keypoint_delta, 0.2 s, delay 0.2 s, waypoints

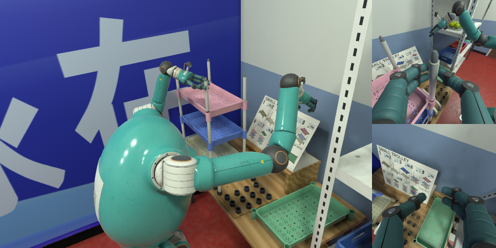R 465 537 1048, 49 71 51, 78 -11 -61, 31, tips 0 -25 145, 12 23 146, -12 24 147. L 49 474 1248, 82 35 -45, -48 0 -87, 12, tips 0 14 145, 12 -14 147, -12 -16 146. Base. Camera 1660, -5 48 88, 99 10 0

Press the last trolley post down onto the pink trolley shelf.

R500499500497501503504500497t500501500i500500499m500500500 L502522498506500511494500489t500490496i500509497m500509497 B500500499
